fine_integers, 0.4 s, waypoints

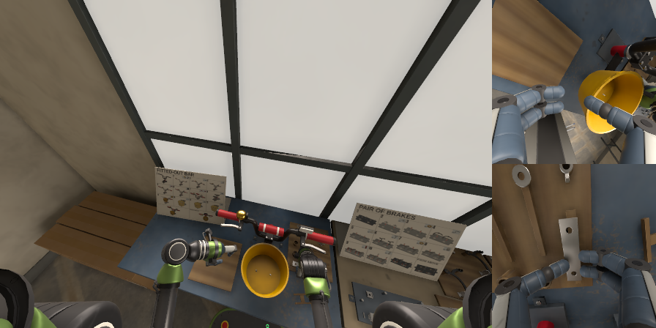R 347 -258 797, 0 -1 -100, -97 25 0, 12, tips 0 -15 129, 12 15 131, -12 15 130. L 335 86 959, 11 -35 -93, 23 -90 36, 26, tips 0 22 129, 12 -21 130, -12 -21 130. Base. Camera 113 0 1703, 72 1 -69, 1 -100 0
34662,-25750,79674,19175,-24867,100,1221,0,-1478,12902,1152,1453,13054,-1151,1454,13033,33494,8566,95907,27519,3532,921,2562,0,2206,12950,1151,-2069,13025,-1151,-2064,13023,0,0,0

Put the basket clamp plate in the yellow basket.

27674,-22635,92810,18102,-23548,1234,0,0,-1001,12668,1152,1140,12929,-1152,1142,12881,33459,8580,95919,27519,3532,923,2614,0,2229,12959,1151,-2098,13038,-1151,-2094,13036,3,-1,0
